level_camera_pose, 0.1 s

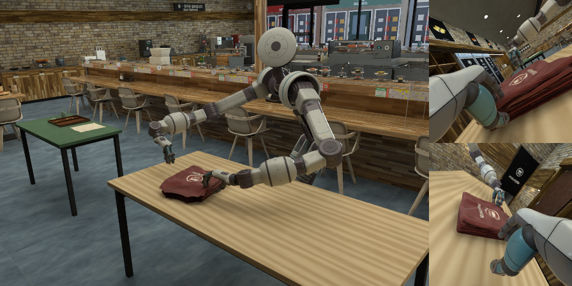R -319 801 2183, 15 95 -27, 46 -31 -84, 60, tips 22 17 153, 30 98 154, 6 98 154. L -49 841 1844, -53 79 33, 68 62 -40, 40, tips 21 -28 153, 30 -88 155, 6 -88 155. Base. Camera 909, -1 30 95, 100 4 0
R420700796515595473546469416060t500500500i500500500m500500500 L488710711447579533568562460040t500500500i500500500m500500500 B500500500

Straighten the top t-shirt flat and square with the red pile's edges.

R420700796515595473546469416061 L488710711448579533568562460039t500499500i500502500m500501500
